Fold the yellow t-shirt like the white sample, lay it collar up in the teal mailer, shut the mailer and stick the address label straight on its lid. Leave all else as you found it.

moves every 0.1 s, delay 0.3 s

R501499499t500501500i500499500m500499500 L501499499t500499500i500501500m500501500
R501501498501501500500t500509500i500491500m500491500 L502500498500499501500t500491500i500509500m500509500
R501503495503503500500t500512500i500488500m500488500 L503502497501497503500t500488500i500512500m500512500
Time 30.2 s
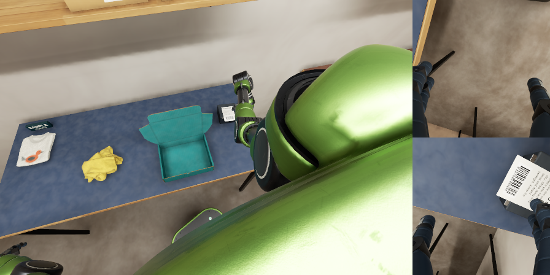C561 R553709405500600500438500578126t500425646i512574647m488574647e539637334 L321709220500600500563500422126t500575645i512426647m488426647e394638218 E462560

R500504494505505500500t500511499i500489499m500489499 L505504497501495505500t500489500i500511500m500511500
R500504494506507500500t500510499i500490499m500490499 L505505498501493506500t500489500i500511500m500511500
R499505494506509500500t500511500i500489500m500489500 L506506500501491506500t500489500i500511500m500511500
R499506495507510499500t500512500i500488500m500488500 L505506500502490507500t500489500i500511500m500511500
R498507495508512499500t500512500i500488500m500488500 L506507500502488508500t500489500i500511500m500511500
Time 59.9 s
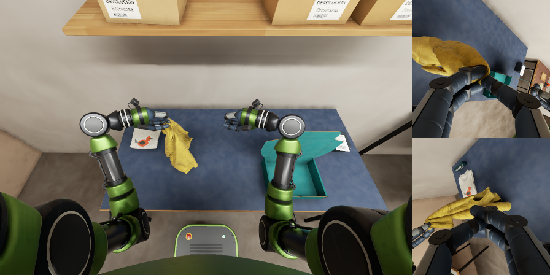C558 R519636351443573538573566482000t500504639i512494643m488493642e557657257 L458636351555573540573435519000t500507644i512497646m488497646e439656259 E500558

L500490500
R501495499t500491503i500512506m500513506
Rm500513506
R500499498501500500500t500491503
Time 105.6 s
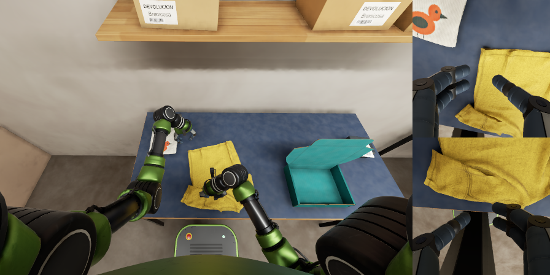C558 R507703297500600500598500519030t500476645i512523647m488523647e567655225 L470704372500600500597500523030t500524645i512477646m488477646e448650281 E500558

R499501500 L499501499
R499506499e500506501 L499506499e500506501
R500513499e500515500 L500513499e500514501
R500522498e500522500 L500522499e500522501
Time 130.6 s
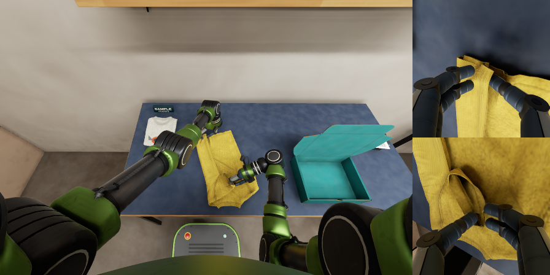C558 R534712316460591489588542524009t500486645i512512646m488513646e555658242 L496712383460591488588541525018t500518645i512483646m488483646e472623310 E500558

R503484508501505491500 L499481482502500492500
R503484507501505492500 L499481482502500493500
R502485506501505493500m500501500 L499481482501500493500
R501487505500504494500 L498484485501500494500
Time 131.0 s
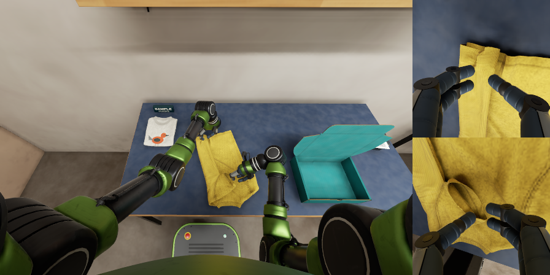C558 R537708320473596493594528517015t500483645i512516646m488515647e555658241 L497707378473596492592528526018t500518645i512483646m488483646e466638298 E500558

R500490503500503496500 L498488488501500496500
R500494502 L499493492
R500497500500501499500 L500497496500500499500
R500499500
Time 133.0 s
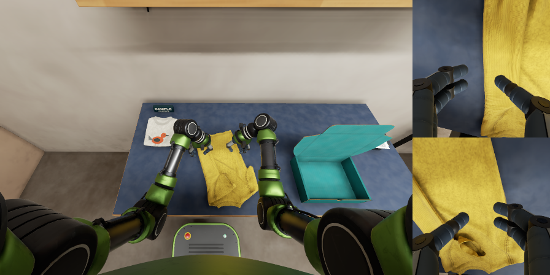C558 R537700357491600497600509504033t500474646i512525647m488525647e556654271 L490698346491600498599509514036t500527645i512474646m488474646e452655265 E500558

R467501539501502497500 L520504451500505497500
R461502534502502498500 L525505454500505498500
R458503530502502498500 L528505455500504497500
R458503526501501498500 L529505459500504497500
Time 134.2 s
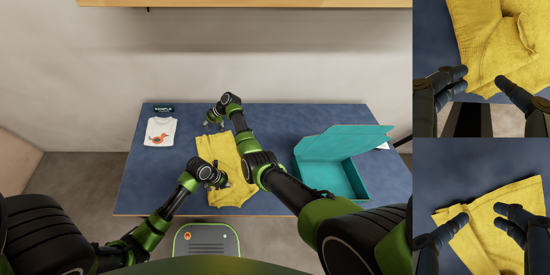C558 R508703388500600499600500499033t500474646i512525647m488525647e543636304 L511702306500600500600500498036t500527645i512474646m488474646e441658238 E500558

hold
B500495503
B500486508
B499474515
B499463521
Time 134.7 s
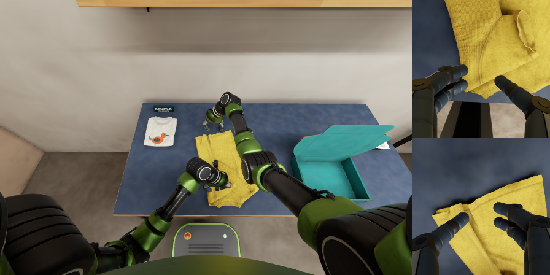C558 R508703388500600500600500498033t500474646i512525647m488525647e543636304 L511702306500600500600500498036t500527645i512474646m488474646e441658238 E500558

L505499499500500501500 B499453526
B499446530
R501500500 B499440533
B499437535
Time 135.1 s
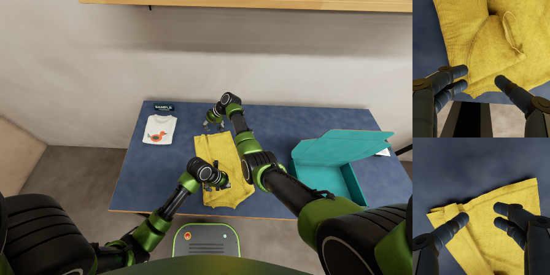C558 R509703388500600500600500498033t500474646i512525647m488525647e543636304 L512702306501600500600499498036t500527645i512474646m488474646e441658238 E500558

B500436537
B500436537
B499438535
B499443532
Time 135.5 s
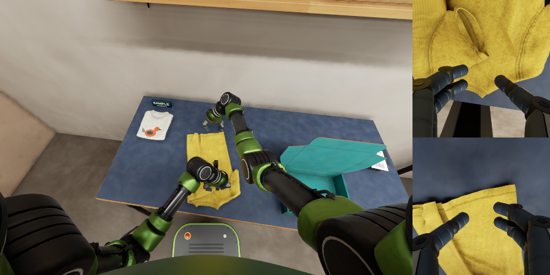C558 R508703388500600500600500498033t500474646i512525647m488525647e541636304 L511702306500600500600500498036t500527645i512474646m488474646e438658239 E500558

L500500499 B499449529
B499457525
B499466519
B500477513
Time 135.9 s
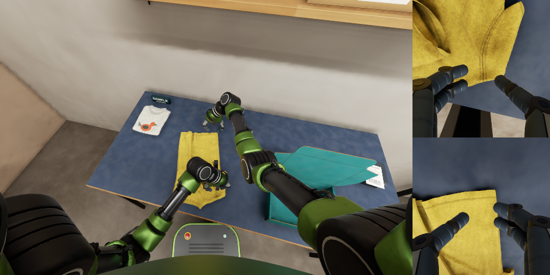C558 R507703389500600500600500499033t500474646i512525647m488525647e540635304 L510702306500600500600500498036t500527645i512474646m488474646e438658239 E500558

B500489507
hold
hold
hold
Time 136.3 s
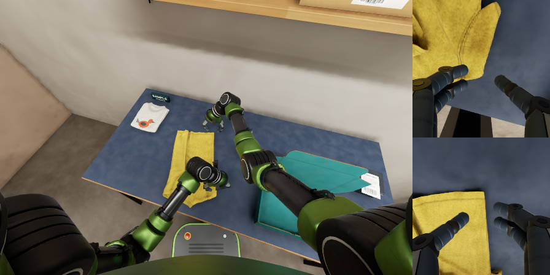C558 R506703388500600500600500499033t500474646i512525647m488525647e541635304 L510702306500600500600500498036t500527645i512474646m488474646e439658238 E500558

hold
hold
R503505500t500501500i500499500m500499500 L503506500500501500500
R503511501 L502512502500502500500
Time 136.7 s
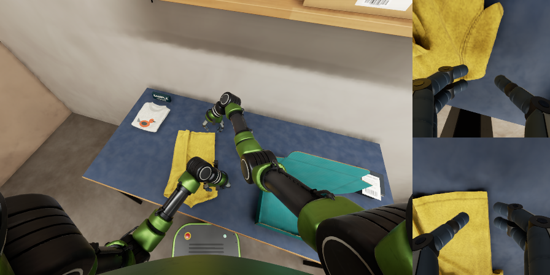C558 R508703388500600500600500499033t500474646i512525647m488525647e544636304 L511702306500600500600500498036t500527645i512474646m488474646e442658238 E500558

R503517501 L502518503500504500500
R503520501 L502521503500505500500
R503522501 L502523502500505500500
R503523500 L501524501501504500500
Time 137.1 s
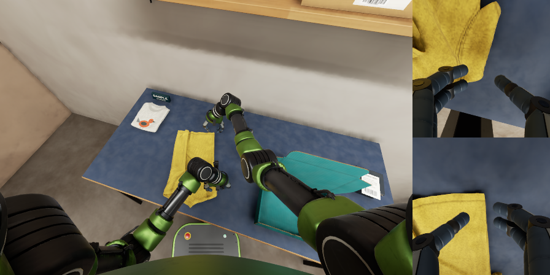C558 R508705389500600500600500499032t500475646i512524647m488524647e543635305 L511705306500600500600500496036t500527645i512474646m488474646e441658238 E500558

R501521499 L500522500501503500500
R500517499 L499518499500503500500
R499511499 L499511499
hold
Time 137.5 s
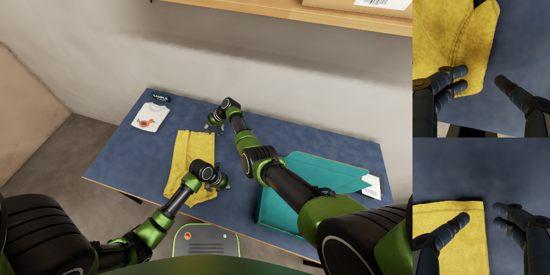C558 R509714389500600499600500498032t500475646i512524647m488524647e543632309 L512714307500600500600500490036t500527645i512474646m488474646e443658240 E500558

Li500500501
Rt500499500 L500502499
hold
Rt500504500i500495500m500495500 Lt500496500i500503501m500503500
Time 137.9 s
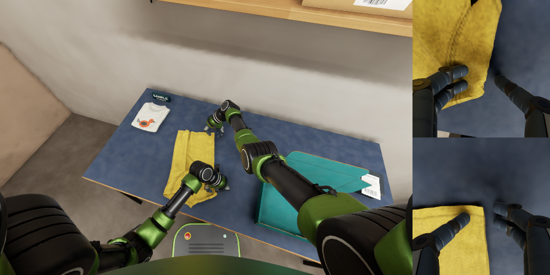C558 R509717390500600500600500499031t500476645i512524647m488524647e543630311 L512717308500600500599500489036t500527645i512474646m488474646e443658240 E500558

Lt500495500i500504501m500504500
Rt500504500i500495500m500495500 Lm500504500
Rt500504500i500495500m500495500 Lt500495500i500504500m500504500
Rt500504500i500495500m500495500 Lt500495500i500504500m500504500
Rt500504500i500494500m500494500 Lt500495500i500504500m500504500
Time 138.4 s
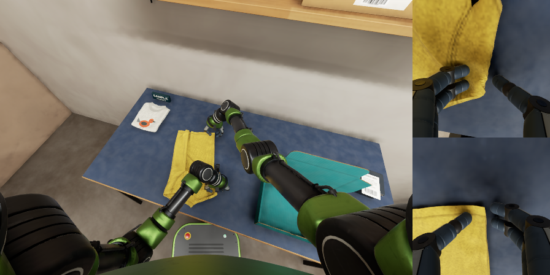C558 R509717390500600500600500499024t500479645i512520647m488520647e543630311 L512717308499600500599501489030t500524645i512476646m488477646e443658240 E500558

Rt500504501i500494500m500494500 Lt500495500m500504500
Rt500504501i500494500m500494500 Lt500495500i500503501m500504500
Rt500505500i500494500m500494500 Lt500495500i500503501m500504500
Rt500506500i500494500m500494500 Lt500495500i500503501m500504500
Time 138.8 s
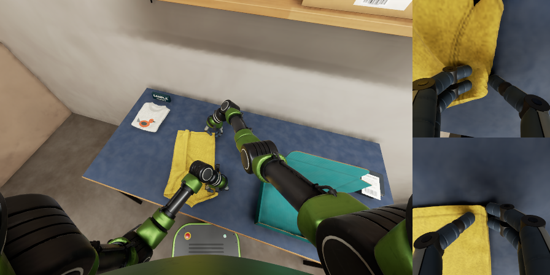C558 R509717390500600500600500499014t500483645i512514647m488514647e543630311 L512717308499600500599501489021t500518645i512480646m488481646e443658240 E500558

Rt500506500i500494500m500494500 Lt500495500i500504500m500504500
Rt500505500i500494500m500494500 Lt500495500i500504500m500505500
Rt500506499i500493499m500493499 Lt500495500i500504501m500505500
Rt500505498i500495498m500495498 Lt500495500m500505500
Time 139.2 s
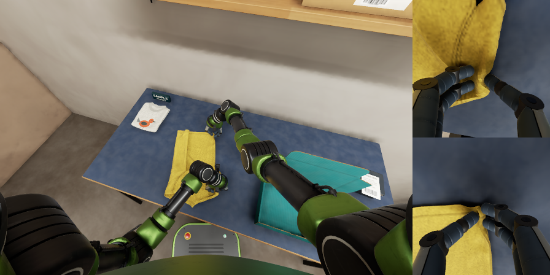C558 R509717390500600500600500499002t500489646i512508647m488508647e543630311 L512717308499600500599501489011t500512645i512482646m488484646e443658240 E500558

Rt500511495i500491495m500491495 Lt500495500i500503501m500505500
Rt500517492i500487493m500486493 Lt500494500i500504501m500505500
Rt500518491i500486493m500486493 Li500505500m500506499
Li500501500m500507499
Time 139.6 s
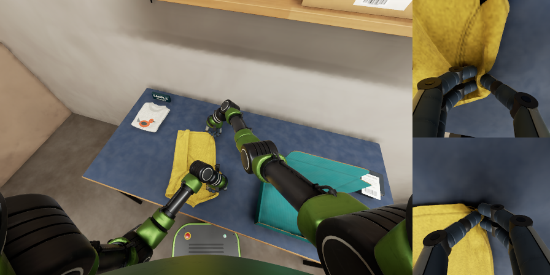C558 R509717390500600500600500499000t500491646i512504647m488504647e543630311 L512717308500600500599500489002t500507646i512486646m488488647e443658240 E500558

Lt500494497i500503499m500505498
Rt500516492 Lt500487494i500508497m500510496
Lt500482490i500513495m500514494
Lt500481489i500513495m500515493
Lt500482490
hold
Lm500515494
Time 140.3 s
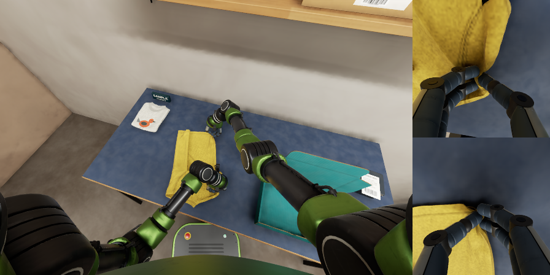C558 R509717390500600500600500499000t500493645i512503647m488504647e543630311 L512717308500600500599500489000t500503646i512490646m488490647e443658240 E500558

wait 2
R501499498 L500499499
R501496498 L500496499
R500493498 L499492499500499500500
R499490498 L497488499
R497488498 L495484499
R496487499501500500500 L493482499500499500500
R494487499502500499500 L490482499500498499500
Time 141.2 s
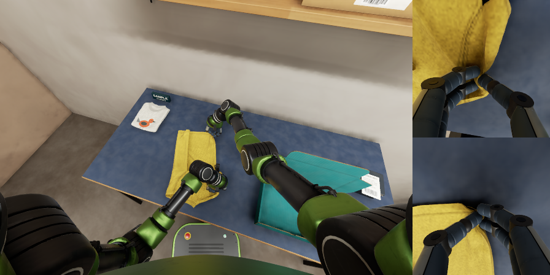C558 R509716390500600500600500498000t500493645i512503647m488504647e543631309 L512716307500600500599500489000t500503646i512490646m488490647e443658240 E500558

R492488499503500498500 L488483499500498497500
R490489499503500497500 L485486499500498496500
R489490499503500497500 L484487500
R488492499502500497500 L482489500500499497500
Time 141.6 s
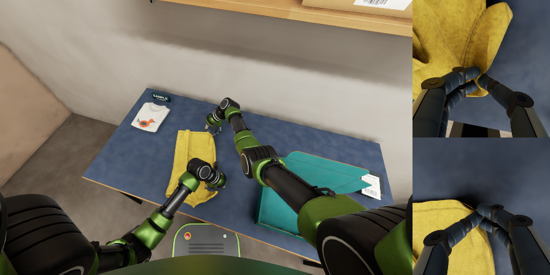C558 R507712389501600501600500498000t500493645i512503647m488504647e542634306 L509709308500600500600500491000t500503646i512490646m488490647e442658237 E500558

R487493499502500497500 L481490500500499497500
R487493499503500497500 L481492500500498496500
R487495499504500497500 L480494500500498496500
R486498498504500496500 L480498499499498494500
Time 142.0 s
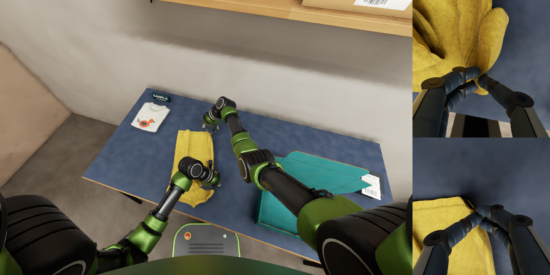C558 R504709390504600504600496498000t500493645i512503647m488504647e540635305 L504705308504600500600496492000t500503646i512490646m488490647e440657235 E500558

R486500499505500495500 L479500500499499492500
R486502499505500494500 L479504499499499491500
R487503499506500494500 L479505500500498491500
R488504499506500494500 L480508500500498490500
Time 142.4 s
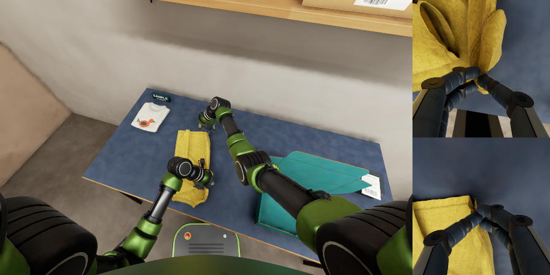C558 R500707390508599508600492498000t500493645i512503647m488504647e538635303 L497703308510599500599490494000t500503646i512490646m488490647e440657230 E500558

R488506499507501493500 L481509500500498489500
R489507499507500493500 L483511500500499488500
R490508498508500492500 L485513499499499489500
R491508498507500493500 L488514499499500490500
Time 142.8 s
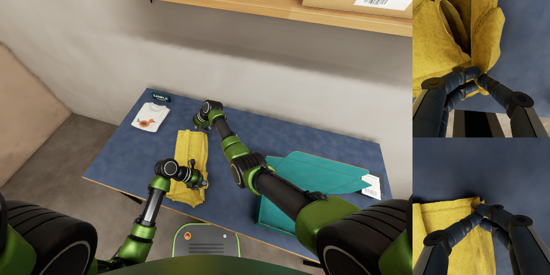C558 R495708390515598515599485497000t500493645i512503647m488504647e534636301 L490704308522598500598478496000t500503646i512490646m488490647e441656224 E500558

R493508498507500494500 L491513500500500491500
R496507499505500495500 L494511500500500492500
R498506499504500496500 L496509500500500494500
hold
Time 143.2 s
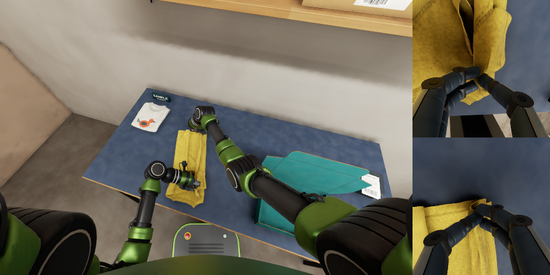C558 R491711390524594523597477495000t500493645i512503646m488504647e531636299 L484709308536593499593464498000t500503646i512491646m488490647e445656223 E500558

L500502499
hold
hold
hold
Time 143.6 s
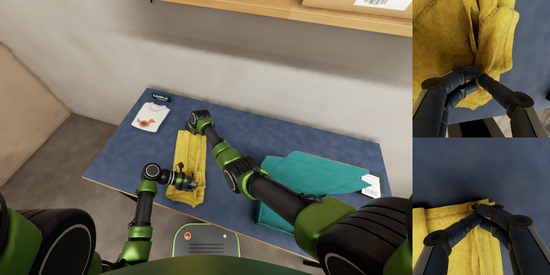C558 R490714390529592528596472494000t500493645i512503646m488504647e529637298 L483712308543590499590457497000t500503646i512491646m488490647e446656224 E500558

Ri500488494
Rt500510495i500494496m500493496 Lt500491494i500505498m500509496
Rt500498499i500505499m500504499 Lt500507498i500496500m500498499
Rt500490500i500513500m500512500 Lt500517500i500489501m500490500
Rt500488501i500514501m500513500 Lt500518500i500487501m500488500
Rt500491501 Li500491501
Rt500497500i500505500 Lt500505500i500497500
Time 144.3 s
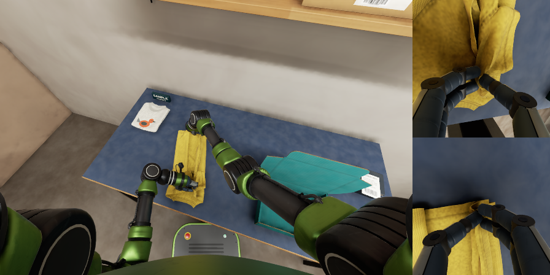C558 R490714390529592528596472494000t500492644i512505646m488506646e529637298 L483712308543590499590457497000t500507645i512489645m488490646e446656223 E500558

Ri500501500
hold
hold
hold
hold
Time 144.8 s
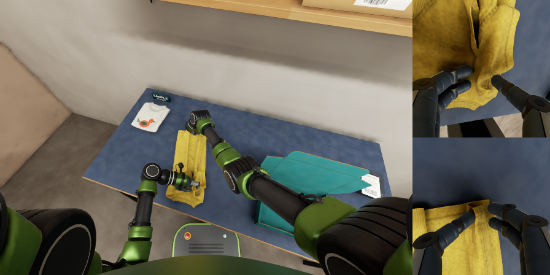C558 R490714390529592528596472494018t500482645i512517647m488517647e529637298 L483712308543590499590457497026t500522645i512479646m488479646e446656223 E500558

R500499499
R496499498 L499498499
R490499498 L497496499500500502500
R484498498m500499500 L495491499500500505500
R481497498 L496486499500500508500
R486495498499502502500 L500483500501500512500
R494492499497505505500 L505483501501501515500
R502487500495507508500 L513485502501501516500
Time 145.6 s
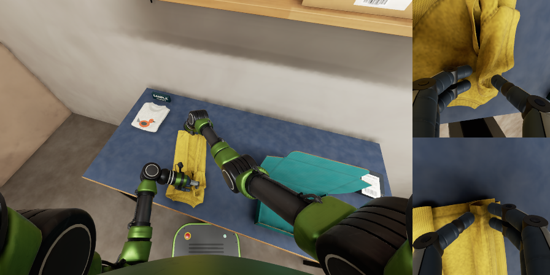C558 R487714390529592528596472494018t500482645i512517647m488517647e527635299 L482711308541591499591459497026t500522645i512479646m488479646e446656223 E500558

R506483501495507510500 L519486504501502516500
R508481501495507509500 L523488505501502514500
R509480501495506508500 L525489506501501513500
R510479501495506507500 L525490506501501511500
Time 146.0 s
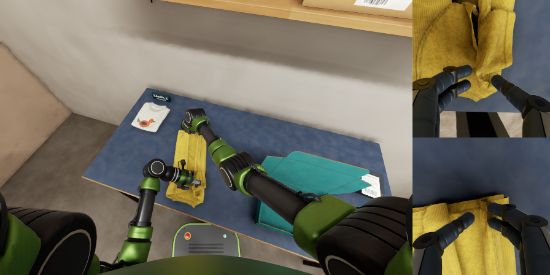C558 R484711389526594524597476490018t500482645i512517647m488517646e526634300 L482706309526597500597474497026t500522645i512479646m488479646e444656223 E500558

R510480501496505507500 L524491506501501510500
R509483501497505505500 L520492505500501508500
R508487500498504504500 L516494503500500506500
R505492500 L510496501500500504500
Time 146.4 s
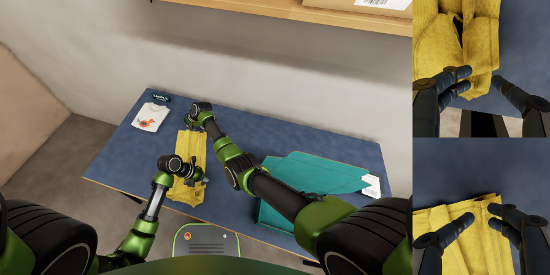C558 R486705390517597516598485484018t500482645i512517647m488517646e530635300 L490702311509600500599491495026t500522645i512479646m488479646e441657230 E500558

hold
hold
hold
hold
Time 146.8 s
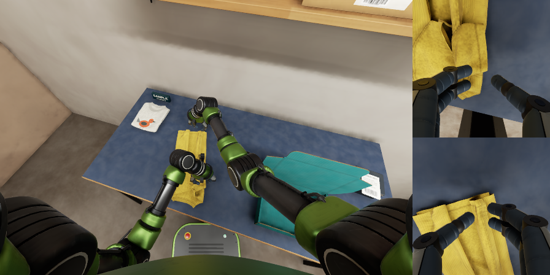C558 R489700390512598512597490479018t500482645i512517647m488517646e532636300 L496700313500600500600500494026t500522645i512479646m488479646e442658236 E500558

L502504500500500501500t500502500i500498500m500498500
L504508501500500503500
L506513502501499505500m500499500
L507516503501498506500
L507518503501498507500
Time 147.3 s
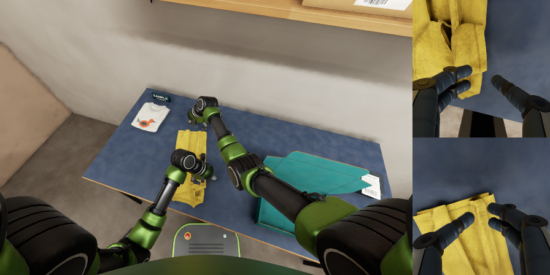C558 R489700390512598512597490479018t500482645i512517647m488517646e532636300 L496700313499600500600501494027t500523645i512479646m488478646e442658237 E500558

L506519502501498508500
L505519501501499508500
L503519500501499508500
L501517499500499507500
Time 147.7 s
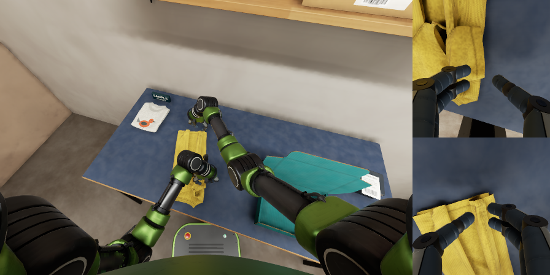C558 R489700390512598512597490479018t500482645i512517647m488517646e532636300 L498706314492600500600508496030t500524645i512477646m488477646e443658239 E500558

L500514499500500506500
L500508499500500504500
hold
hold
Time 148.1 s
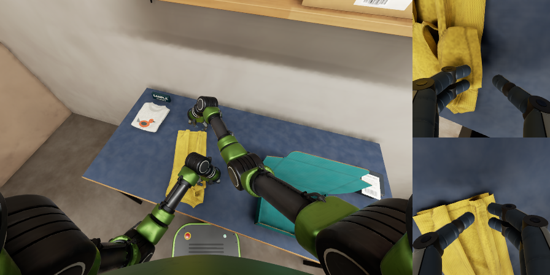C558 R489700390512598512597490479018t500482645i512517647m488517646e532636300 L499712314482598500598518497030t500524645i512477646m488477646e445658242 E500558

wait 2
Lt500495500i500505500m500505500
hold
Lt500495500m500505500
Lt500495500i500505500m500505500
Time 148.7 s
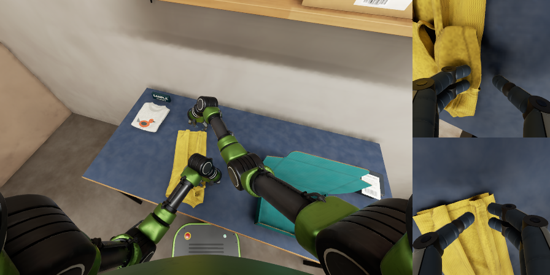C558 R489700390512598512597490479018t500482645i512517647m488517646e532636300 L499715314479598500598521497030t500524645i512477646m488477646e445658243 E500558

Lt500495500m500505500
Lt500495500i500505500m500505500
Lt500495500i500505500m500505500
Lt500495500i500505500m500505500
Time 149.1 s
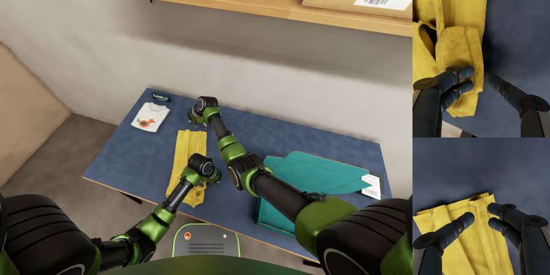C558 R489700390512598512597490479018t500482645i512517647m488517646e532636300 L499715314479598500598521497018t500518645i512483646m488483646e445658243 E500558

Lt500495500i500505500m500505500
Lt500495500i500505500m500505500
Lt500495500i500505500m500505500
Lt500495500i500505500m500505500
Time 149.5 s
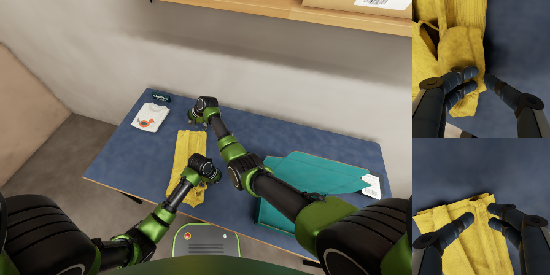C558 R489700390512598512597490479018t500482645i512517647m488517646e532636300 L499715314479598500598521497006t500512645i512488647m488488647e445658243 E500558

Lt500495500i500505500m500505500
Lt500494500i500506500m500506500
Lt500495498i500503498m500504498
Lt500488494i500509496m500511495
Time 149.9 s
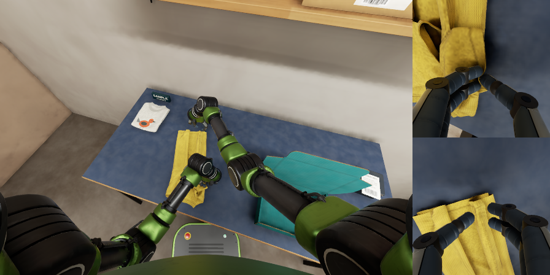C558 R489700390512598512597490479018t500482645i512517647m488517646e532636300 L499715314479598500598521497000t500507646i512494647m488493647e445658243 E500558

Lt500482490i500514493m500516492
Lt500481490i500516493m500517492
hold
hold
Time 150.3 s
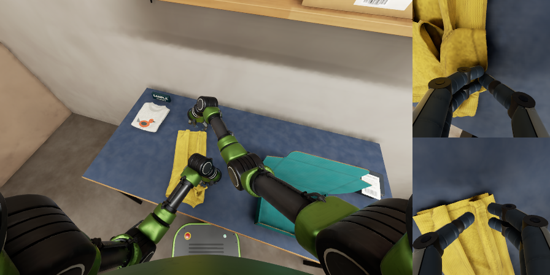C558 R489700390512598512597490479018t500482645i512517647m488517646e532636300 L499715314479598500598521497000t500505646i512495647m488494648e445658243 E500558

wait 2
L499495499500500499500
L498491499500500497500
L495487499500500495500
L492486499500500493500
L489485498500500492500
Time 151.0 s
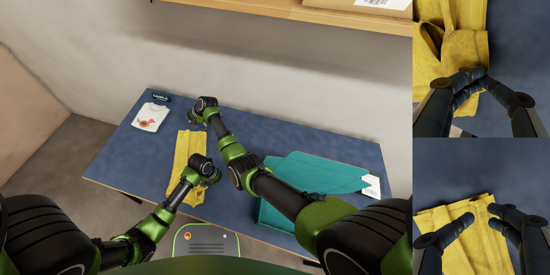C558 R489700390512598512597490479018t500482645i512517647m488517646e532636300 L499714314479598500598521497000t500505646i512496647m488495647e445658243 E500558

L487487498500500491500
L487489499500500492500
L489492499500500493500
L493495500
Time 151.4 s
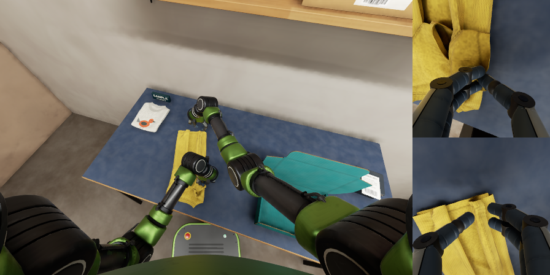C558 R489700390512598512597490479018t500482645i512517647m488517646e532636300 L496710314487599500599513497000t500505646i512497647m488495647e443658239 E500558

L497498499
hold
hold
hold
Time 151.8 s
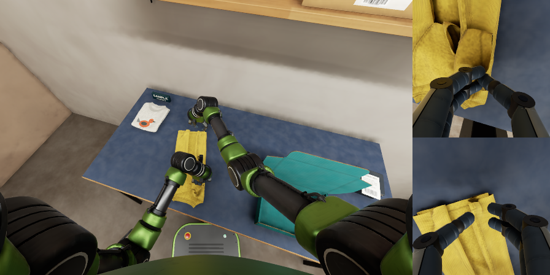C558 R489700390512598512597490479018t500482645i512517647m488517646e532636300 L493706314496600501600504497000t500505646i512497647m488495647e442658236 E500558

hold
L496497499500500498500
L491495498500501495500
L485494498500501492500
L480494497500502490500
L477495497499502489500
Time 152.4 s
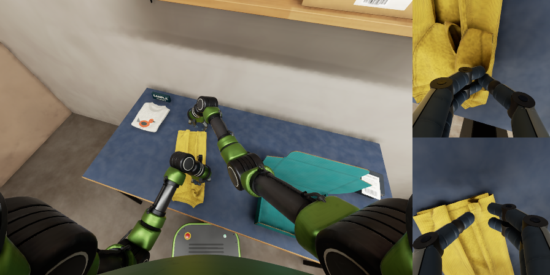C558 R489700390512598512597490479018t500482645i512517647m488517646e532636300 L492706314497600500600503497000t500505646i512497647m488495647e442658235 E500558

L475497496499502488500
L475500496500502486500
L476503496500502485500
L477508496500503484500
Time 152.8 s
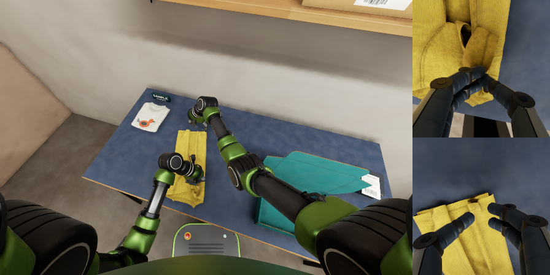C558 R489700390512598512597490479018t500482645i512517647m488517646e532636300 L486704313508600500600492495000t500505646i512497647m488495647e442657231 E500558

L479511497500503484500
L481514497501502485500
L483515497501502486500
L486514497500502489500
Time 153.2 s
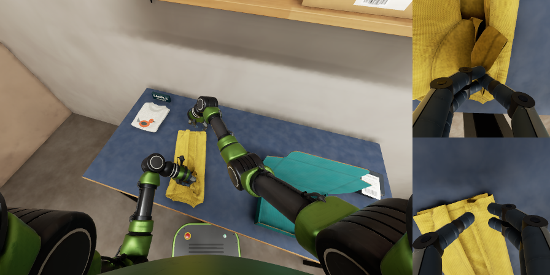C558 R489700390512598512597490479018t500482645i512517647m488517646e532636300 L478705312526597500596474492000t500504646i512497647m488495647e445657227 E500558

L489511497500502492500
L494507498500501496500
hold
L500500499500500500500
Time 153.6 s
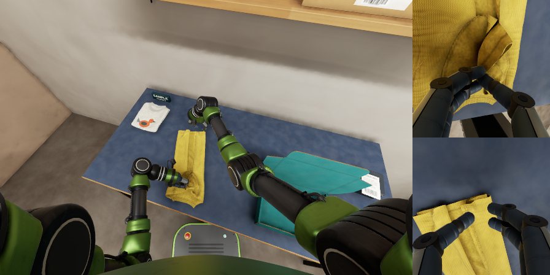C558 R489700390512598512597490479018t500482645i512517647m488517646e532636300 L471710311543590500590457489000t500504646i512497647m488495647e448657229 E500558

hold
hold
L498500502499499500500
L495501506499498500500
L493501510498497500500
